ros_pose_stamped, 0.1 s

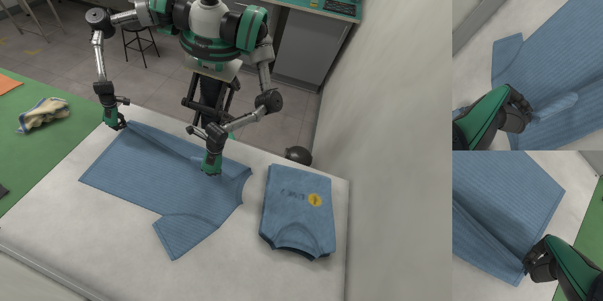R 445 -263 48, -51 -1 -86, 86 -1 -51, 0, tips 12 51 119, 18 54 125, 3 57 125, -12 51 122, -28 53 109. L 509 237 94, -49 0 -87, -87 0 49, 0, tips 13 -45 122, 18 -57 126, 3 -56 125, -12 -51 122, -28 -53 110. Base. Camera 943 418 856, -56 -16 -81, -37 92 7
right_pose: {position: {x: 0.4450, y: -0.2632, z: 0.0481}, orientation: {x: -0.683, y: -0.681, z: 0.191, w: 0.183}}
right_gripper: {position: 0.0000}
right_thumb: {thumb_x: 0.0120, thumb_y: 0.0507, thumb_z: 0.1192}
right_index: {index_x: 0.0176, index_y: 0.0545, index_z: 0.1248}
right_middle: {middle_x: 0.0031, middle_y: 0.0570, middle_z: 0.1251}
right_ring: {ring_x: -0.0124, ring_y: 0.0506, ring_z: 0.1219}
right_little: {little_x: -0.0278, little_y: 0.0526, little_z: 0.1094}
left_pose: {position: {x: 0.5093, y: 0.2373, z: 0.0945}, orientation: {x: 0.685, y: -0.684, z: -0.177, w: 0.179}}
left_gripper: {position: 0.0000}
left_thumb: {thumb_x: 0.0130, thumb_y: -0.0447, thumb_z: 0.1217}
left_index: {index_x: 0.0183, index_y: -0.0572, index_z: 0.1255}
left_middle: {middle_x: 0.0032, middle_y: -0.0562, middle_z: 0.1246}
left_ring: {ring_x: -0.0123, ring_y: -0.0511, ring_z: 0.1217}
left_little: {little_x: -0.0278, little_y: -0.0529, little_z: 0.1096}
base: {forward: 0.0000, left: 0.0000, turn_left: 0.000}

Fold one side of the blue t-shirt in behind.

right_pose: {position: {x: 0.4408, y: -0.2627, z: 0.0535}, orientation: {x: -0.685, y: -0.683, z: 0.182, w: 0.177}}
right_thumb: {thumb_x: 0.0188, thumb_y: 0.0698, thumb_z: 0.1083}
right_index: {index_x: 0.0197, index_y: 0.0365, index_z: 0.1168}
right_middle: {middle_x: 0.0047, middle_y: 0.0474, middle_z: 0.1203}
right_ring: {ring_x: -0.0124, ring_y: 0.0505, ring_z: 0.1219}
right_little: {little_x: -0.0276, little_y: 0.0532, little_z: 0.1094}
left_pose: {position: {x: 0.5030, y: 0.2389, z: 0.1150}, orientation: {x: 0.686, y: -0.684, z: -0.172, w: 0.175}}
left_gripper: {position: 0.0003}
left_thumb: {thumb_x: 0.0196, thumb_y: -0.0704, thumb_z: 0.1075}
left_index: {index_x: 0.0196, index_y: -0.0366, index_z: 0.1164}
left_middle: {middle_x: 0.0041, middle_y: -0.0487, middle_z: 0.1212}
left_ring: {ring_x: -0.0123, ring_y: -0.0510, ring_z: 0.1217}
base: {forward: 0.0002, left: 0.0000, turn_left: 0.000}
